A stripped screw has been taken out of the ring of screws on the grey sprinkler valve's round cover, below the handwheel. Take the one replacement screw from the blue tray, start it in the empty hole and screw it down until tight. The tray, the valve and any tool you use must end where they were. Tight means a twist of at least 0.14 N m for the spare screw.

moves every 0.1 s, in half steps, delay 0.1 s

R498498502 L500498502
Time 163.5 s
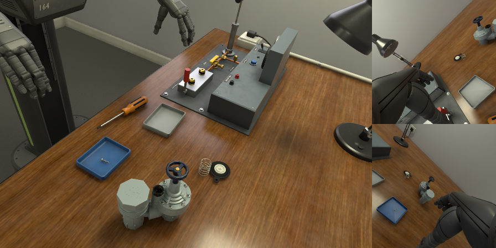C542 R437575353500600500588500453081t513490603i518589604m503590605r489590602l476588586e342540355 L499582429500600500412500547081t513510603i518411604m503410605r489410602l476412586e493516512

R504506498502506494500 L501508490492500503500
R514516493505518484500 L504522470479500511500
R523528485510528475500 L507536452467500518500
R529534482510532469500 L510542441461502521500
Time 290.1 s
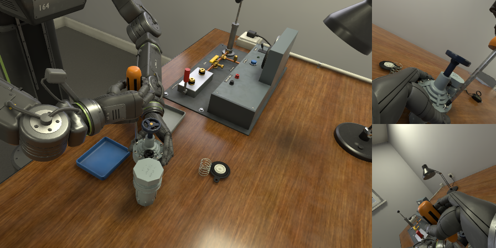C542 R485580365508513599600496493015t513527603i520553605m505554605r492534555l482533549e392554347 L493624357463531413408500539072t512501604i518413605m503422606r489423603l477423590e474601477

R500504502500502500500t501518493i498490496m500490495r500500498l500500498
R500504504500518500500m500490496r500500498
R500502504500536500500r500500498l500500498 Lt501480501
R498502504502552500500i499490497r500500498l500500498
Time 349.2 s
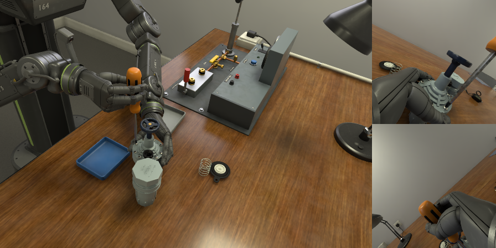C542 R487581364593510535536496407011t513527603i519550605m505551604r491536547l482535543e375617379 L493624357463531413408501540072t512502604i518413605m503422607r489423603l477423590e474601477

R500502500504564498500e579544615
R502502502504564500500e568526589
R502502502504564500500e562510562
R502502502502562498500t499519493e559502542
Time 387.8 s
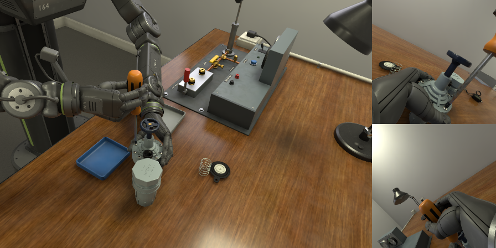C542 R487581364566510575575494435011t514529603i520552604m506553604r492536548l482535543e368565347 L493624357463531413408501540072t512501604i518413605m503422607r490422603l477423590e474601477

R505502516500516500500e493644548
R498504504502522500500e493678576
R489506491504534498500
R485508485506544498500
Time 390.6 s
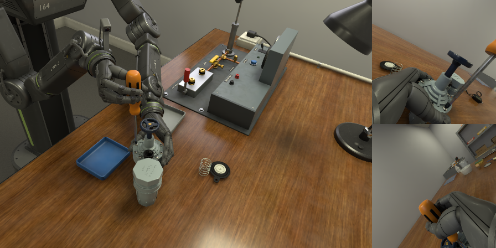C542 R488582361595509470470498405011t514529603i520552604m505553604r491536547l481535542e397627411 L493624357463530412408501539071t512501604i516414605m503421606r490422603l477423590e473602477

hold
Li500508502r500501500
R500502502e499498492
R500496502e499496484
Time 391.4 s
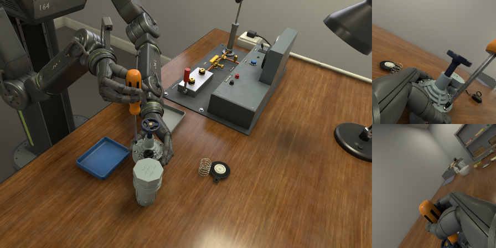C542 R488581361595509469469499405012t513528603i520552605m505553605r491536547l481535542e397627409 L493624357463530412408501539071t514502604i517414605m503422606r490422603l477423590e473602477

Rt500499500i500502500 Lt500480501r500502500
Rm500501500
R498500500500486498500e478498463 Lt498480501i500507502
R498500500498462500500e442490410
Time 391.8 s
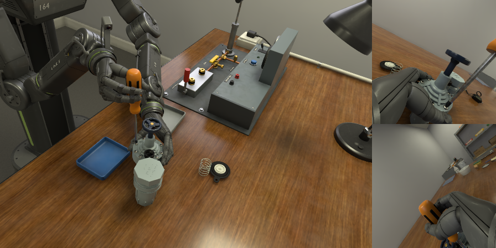C542 R488581361595509469469499405017t513526603i520555605m505555605r491536547l481535542e397627408 L493624357463530412408500539071t515501605i517414605m503422606r489423603l477423590e473602477

R498500500498438500500
R498500500496422502500e391458353
R498498502498416502500
R496496504498412502500 Lt498480501r501501500
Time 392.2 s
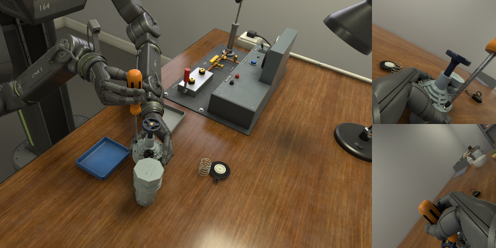C542 R488581362599509495495498400017t513526603i520555605m505555605r491536547l481535542e386624393 L493624357463531412408500539072t514501604i518413605m503422606r489423603l477423590e474602477

R496496506498412502500e392372337
R496496506498412500500
R494496502498424500500
R492496493500444500500
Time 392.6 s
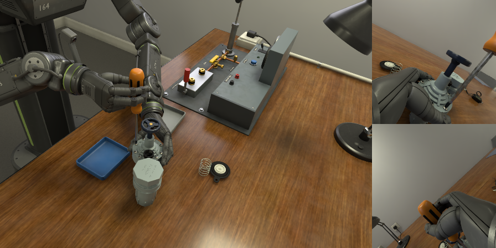C542 R488581365590510542543496410017t513526603i520555605m505555605r491536547l481535542e370608367 L493624357463531412408500539072t513502604i518413605m503422606r489423603l477423590e474602477

R492496493500460500500t500501499
R496496496500470500500
R498496498498474502500
R496498494498476502500
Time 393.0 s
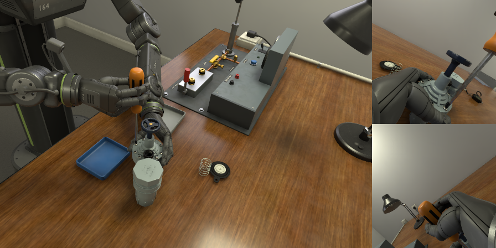C542 R487581365575510566566495425017t513526603i520555605m505555605r491536547l481535542e365584352 L493624357463531412408500539072t513502604i518413605m503422606r489423603l477423590e474602477

R493498492498476500500
R493498490500468500500
R492500495498454502500
R496502500496438504500
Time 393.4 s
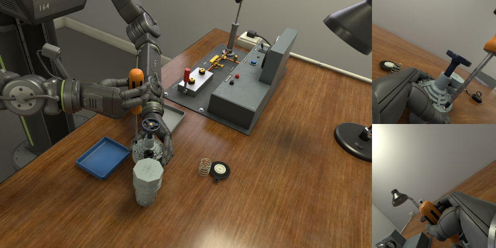C542 R487580364565509576576494435017t513526603i520555605m505555605r491536547l481535542e369564346 L493624357463531412408500539072t513502604i518413605m503422606r489423603l477423590e474602477

R498504502494426506500
R496504504496430506500
R496502504496450506500
Rt500501501
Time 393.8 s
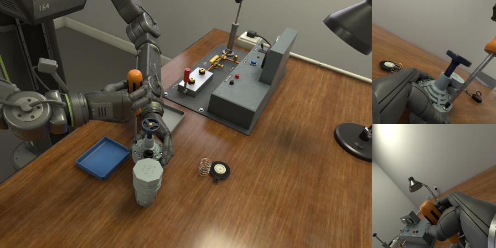C542 R486581364534512593594494466017t513526603i520555605m505555605r491536547l481535542e380555345 L493624357463531412408500539072t513502604i518413605m503422606r489423603l477423590e474602478

hold
Rt499499502i500497501m500496501r501497509l501498508
Rt499501501
Rt499502501i500496500m500495500
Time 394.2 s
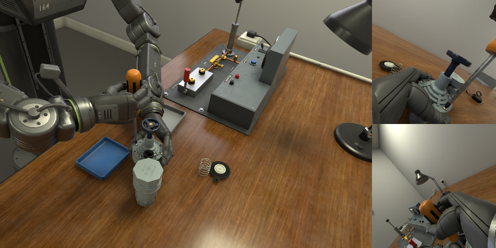C542 R485581365523513596597495477017t513526604i520555605m505555605r491535548l482535543e384554346 L493624357463531412408500539072t513502604i518413605m503422606r490423603l477423590e474602478

Rt500502499m500498499r500500502
Rt502515495i499492497m500493496r500501499l500500499
Rt503527489i498487495m499488494r500500498l500500498
Rt504531485i497484493m499485492r500500498
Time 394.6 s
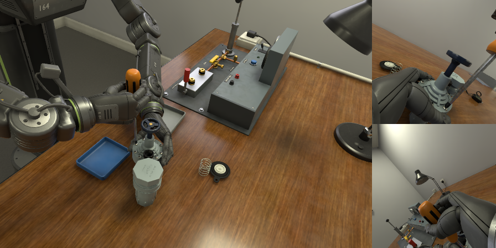C542 R485581365523513596597495477014t513526604i520552605m505552605r492534555l482533550e384554346 L493624357463531412408500539072t513502604i518413605m503422606r490423603l477423590e474602478

R500502502i497485494r500500498l501500498
R500506504t503528487r500500498l501500498
R500508504502500500500r500500498
R500508504502504500500r500500498l500500498
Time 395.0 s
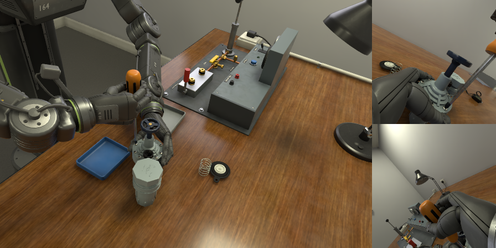C542 R485581365523513596597495477010t513529603i519551605m505551605r492535552l483533547e385554346 L493624357463531412408501539072t512502604i518413605m503422606r490423603l477423590e474602478

R500508504502516500500
R500508502502528500500r500500498l500500498
R498506502502536500500
R498506502502540500500
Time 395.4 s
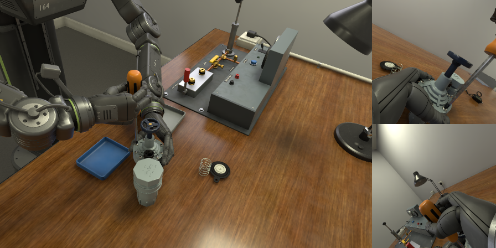C542 R486582365529513595596494471010t514529603i519551605m505551605r492535551l482533546e382555345 L493624357463531412408501539072t511501604i519413605m503421606r490422603l477423590e474602477

R498506502502540500500r500500498l500501498
R498506504504540500500 Lt502480501i497509502
R498504504504540500500
R500504504504540502500t501526488r500501498l500501499
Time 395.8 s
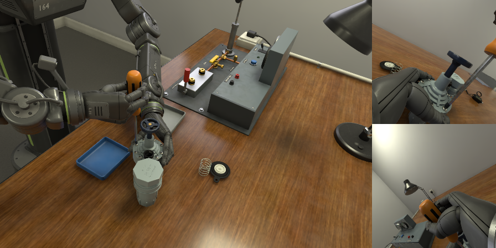C542 R486582364549511586587494451010t514529603i519551605m505551605r492536549l482534543e374558345 L493624357463531412408501539072t511501604i519413605m503421606r490422603l477423590e474602477

R500504504502538502500
R500504504502534502500
R505504520
R505504522502518502500 Lt503480501
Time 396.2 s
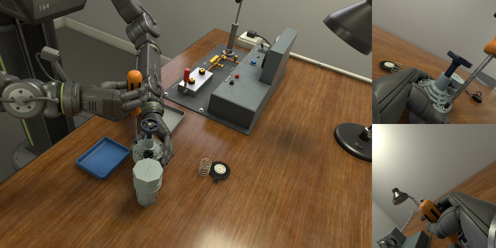C542 R487582364566511574575494434010t514529603i519551605m505551605r492537548l482535543e368565347 L493624357463531412408501539071t511501604i517414605m503421606r490422603l477423590e474602477

R497506508502518502500
R491506491504524500500
R487506483506528498500t502528487i498487495
R493506490506532498500
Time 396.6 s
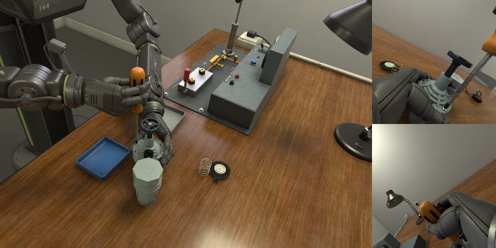C542 R488582366573512567568494427010t513528603i519550605m504551605r492537548l482535543e366585352 L493624357463531412408501539071t512501604i517414605m503421606r490422603l477423590e474602478

R497506492504534498500
R498506494504526500500
R498506496504516500500
hold
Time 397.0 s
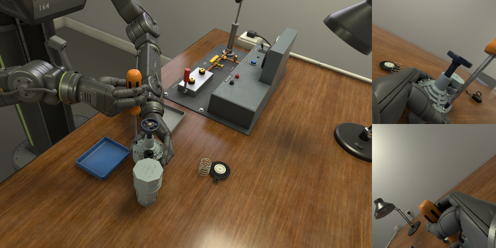C542 R487582364583511555556495417010t513529603i519551605m505551605r492537548l482535543e367602363 L493624357463531412408501539071t512501604i517414605m503421606r490422603l477423590e474602477

hold
R500506502502502500500
hold
hold
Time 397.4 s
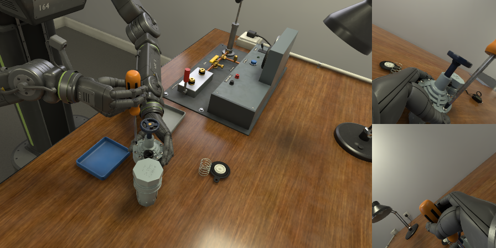C542 R487582364584510553553495415010t513529603i519551605m505551605r492537548l482535543e367605365 L493624357463531412408501539071t512501604i517414605m503421606r490422603l477423590e473602477

R500506504502512500500 Lt504480501i499508502
R500506504502522500500
R500506504502532500500
R502506502502536500500
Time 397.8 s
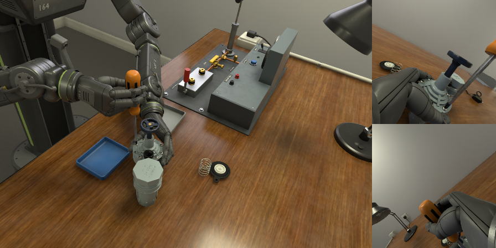C542 R487582364587510549549495413010t513529603i519551605m505551605r492537548l482535543e369608368 L493624357463531412408501539071t512501604i518414605m503421606r490422603l477423590e473602477

R502506502504538500500t500526488i499486495
R500506500504538500500
R500506502504538500500
R500506500502540498500
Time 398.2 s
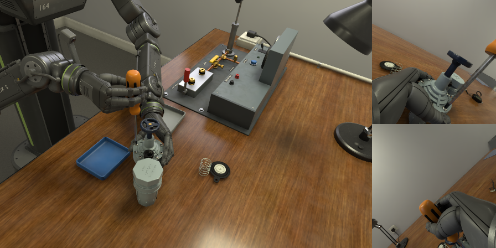C542 R487582363594510531532496405010t513529603i520551605m505551605r492537548l482535543e376619381 L493624357463531412408501539071t512501604i518414605m503421606r490422603l477423590e473602477

R500506502502540498500
R500506502502540498500
R500506502504538500500e547522577
R502504502504536500500e540512557
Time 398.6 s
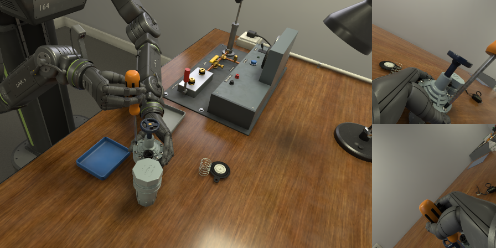C542 R487582362599509511512497401009t513529603i521551605m505550605r492537548l482535543e384626395 L493624357463530412408501539071t512501604i518414605m503421606r490422603l477423590e474602477

R500504502502528500500
hold
R500504502
hold
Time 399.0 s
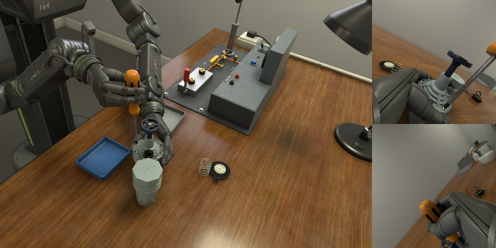C542 R487582362599510496496497400009t513529603i521550604m505549604r492537548l482535543e389627402 L493624357463530412408501540071t512501604i518414605m503421606r490422603l477423590e474601477

hold
hold
R500506500502510498500e506500502
R502506500502518498500e510500505
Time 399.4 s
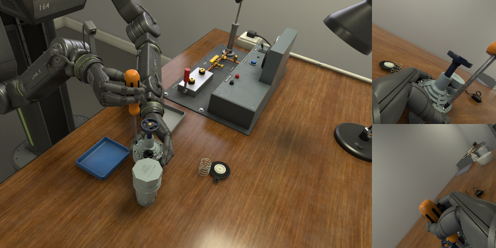C542 R487582362599509495495497400009t513528603i521550604m505549604r492537548l482535543e389627403 L493624357463530412408501540071t512501604i518414605m503421606r490422603l477423590e474601477

R502506502502524498500e516498503
R502506502502528498500e518498503
R502506502502528498500e520496501
R500506500502528498500e522496497
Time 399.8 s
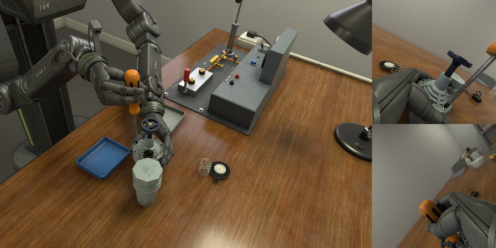C542 R488582362598509485485498401009t513528603i521550604m505549604r492537548l482535543e391627402 L493624357463530412408501540071t512501604i518413605m503421606r490422603l477423590e474601477

R500506500502528498500e522494493
R500506500502528498500t500527487m500490494e523492489
R502504502500522498500
R502504502
